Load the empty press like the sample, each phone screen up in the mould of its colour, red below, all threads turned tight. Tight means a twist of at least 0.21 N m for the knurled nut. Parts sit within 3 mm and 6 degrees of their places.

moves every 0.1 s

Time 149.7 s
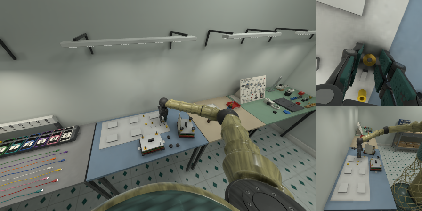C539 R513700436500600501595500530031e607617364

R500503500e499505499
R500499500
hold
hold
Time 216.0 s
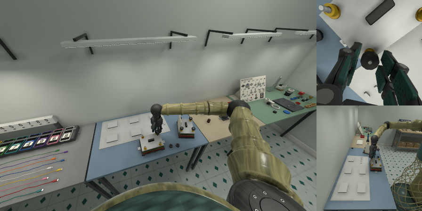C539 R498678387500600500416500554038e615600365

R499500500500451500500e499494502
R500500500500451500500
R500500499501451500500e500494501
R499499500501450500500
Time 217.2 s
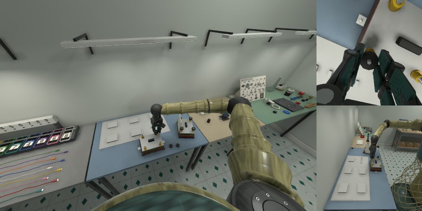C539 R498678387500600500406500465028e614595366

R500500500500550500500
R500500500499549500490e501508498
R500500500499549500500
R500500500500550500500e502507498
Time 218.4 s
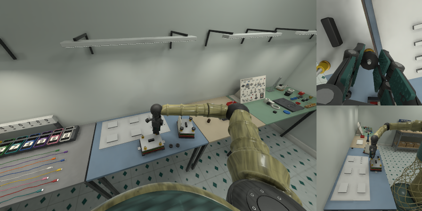C539 R498678387500600500535500594028e615605364

R501500500499549500500e501509497
R501499500499549500500
R501499500500550500500e501508497
R501499500500550500500
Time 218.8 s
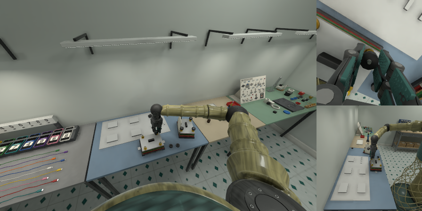C539 R498678387500600500590500544028e616609362

R501499500499549500500e501508497
R501499500499549500500
R501499500500549500500e501509497
R501499500500550501500
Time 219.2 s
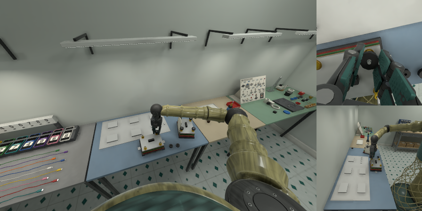C539 R498678387500600500595500469028e616612361

R501499500500551501500e501509496
R501499500500551500500
R501499500500552500500e500510496
R501499500500549500500
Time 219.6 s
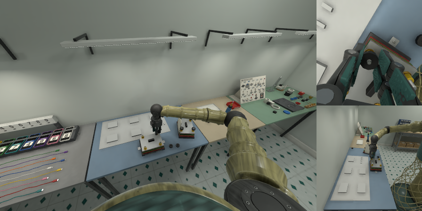C539 R498678387500600500546500411028e615616360

R501499500500530500500
R501499500500510500500
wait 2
R500500500500500500500
hold
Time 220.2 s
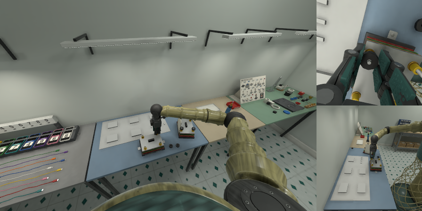C539 R498678387500600500529500404028e615618360

hold
hold
R500500500500500500500
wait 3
R500500500500500500511
R500500500500499500500
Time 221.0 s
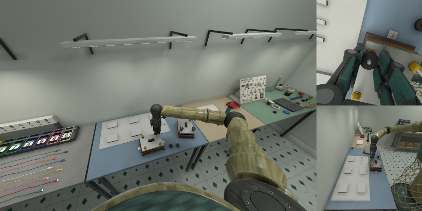C539 R498678387500600500528500404031e615618360

hold
R500500499500499500500
hold
R500500499500486500500
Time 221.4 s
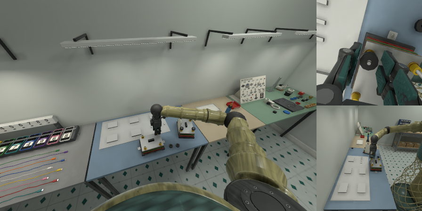C539 R498679387500600500529500404039e615618360

R500500499500464500500
R499499500500451500500e501491503
R499499500501449500500
R499500500501449500500e499492503
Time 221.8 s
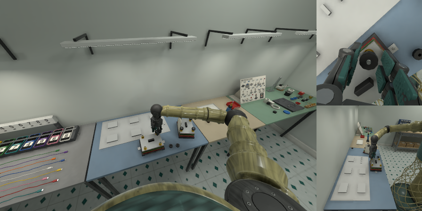C539 R498679387500600500582500442039e616614361

R500499500500450500500
R500499500500450500500e500493502
R500499500500450500500
R500500499500451500500
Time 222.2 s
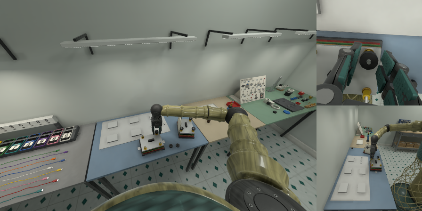C539 R498679387500600500599500516039e615610362

R499500500501451500500e500493502
R499499500501450500500
R500500499500451499500e501493502
R500499500500451500500
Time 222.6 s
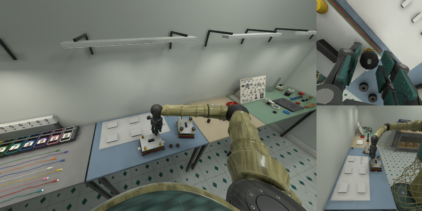C539 R498679387500600500561500579039e615607363

R500500500500450500500e500493502
R500500500500451500500
R499499500500451500500e500493502
R499499500501450500500
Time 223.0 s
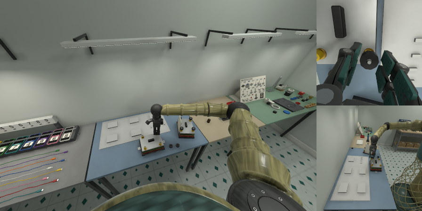C539 R498679387499600500490500599039e615603364

R500500499501450500500e498494502
R500499500500451499500
R500500500500451499500e499494502
R499500500500451500500
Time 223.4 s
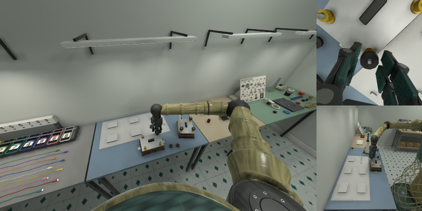C539 R498679387500600500424500565039e615600365

R499500499500451500500e501495501
R500499499501451500500
R500500499501450500500
R499499500500450500500e499493502
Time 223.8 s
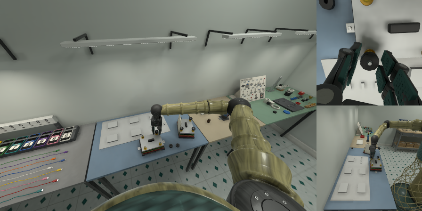C539 R498679387499600500400499494039e614596366

R499499500500450499500
R500499500500450500500e499496501
R500499500500451500500
R500501499501464500484
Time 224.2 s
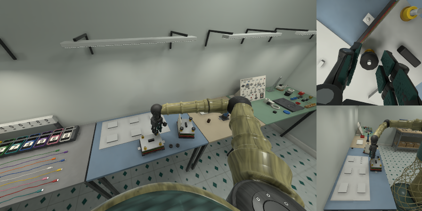C539 R498679387500600500432499427039e614594367

R499500500500501500500
R499499500500535500500e500506499
R500499500500548500500
R500499500500550500500e501508498
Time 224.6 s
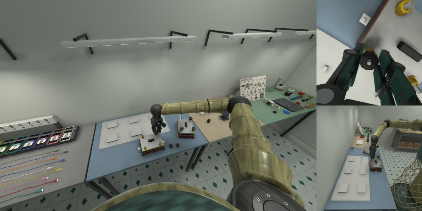C539 R498678387500600500412500452029e614595366

R500499500500550500500
R500499500499550500490e501507498
R500499500499550500500
R500499500500550500500e501508498
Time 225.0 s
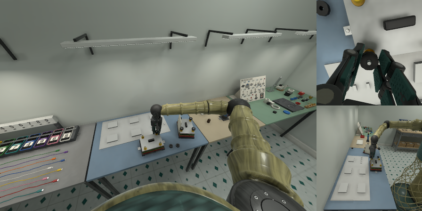C539 R498679387500600500404500527029e614598366

R500499500500550501500
R500499500500550501500
R501499500500549500500e502509497
R501499500500549501500
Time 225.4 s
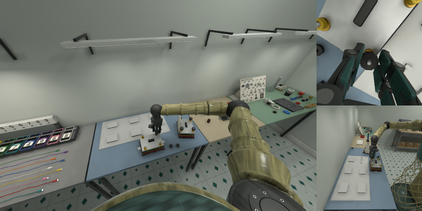C539 R498679387500600500449500586029e615601365

R501499500500549501500
R501499500499549500500e501507498
R501499500499550500500
R501499500499550500500e502508497
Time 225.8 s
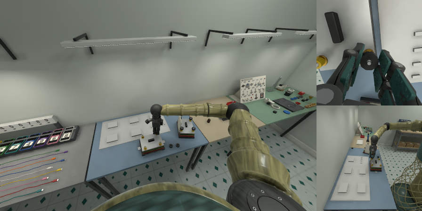C539 R498678387500600500522500597029e615604364

R501499499499549500500
R501499499499549501500e501507497
R501499499499550501500
R501499499499550501500e502509496
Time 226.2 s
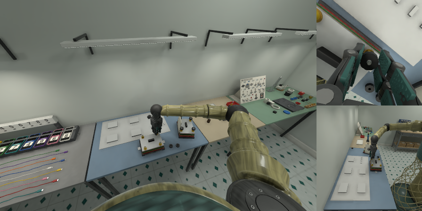C539 R498679387500600501583500555029e615608363

R501499499499549501500
R501499499499550501500e500508497
R501499499499550501500
R501499499499550501500e501510496
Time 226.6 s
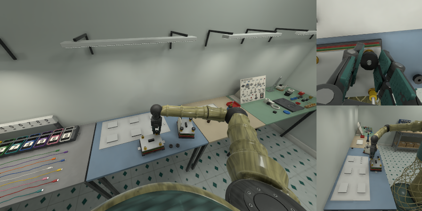C539 R498679387500600500598500482029e615611362

R500499499500550501500
R500498499500551501500e501510496
R500498499500552501500
R500498499500550501500e501509496
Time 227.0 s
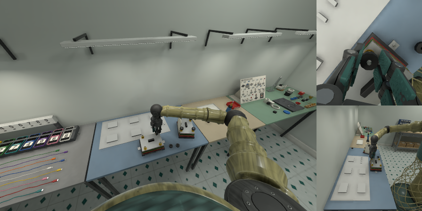C539 R498679387500600500557500418029e615616360

R500498499500534501500
R500498499500514500500
hold
hold
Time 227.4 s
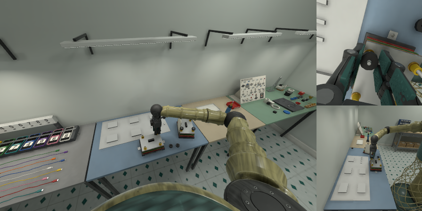C539 R498679387500600500529500404029e615617360

R500498500500499500510
R500499500500499500509
R500499499
hold
